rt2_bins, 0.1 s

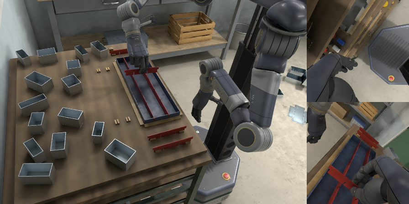R 398 -96 966, 0 10 -99, -1 99 10, 0, tips 16 40 124, 23 54 125, 7 52 125, -10 43 56, -22 42 51. L 140 89 820, -60 23 -76, -75 15 64, 96, tips 15 12 123, 21 -106 124, 4 -106 125, -13 -107 122, -28 -104 102. Base. Camera 684 667 1576, -30 -65 -70, -93 36 6

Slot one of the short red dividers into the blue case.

0 128 128 124 128 128 133 255 128 128 128 128 128 128 128 128 128 128 128 128 128 128 128 128 128 128 128 128 128 0 128 128 128 128 128 128 128 128 128 128 128 128 128 128 128 128 128 128
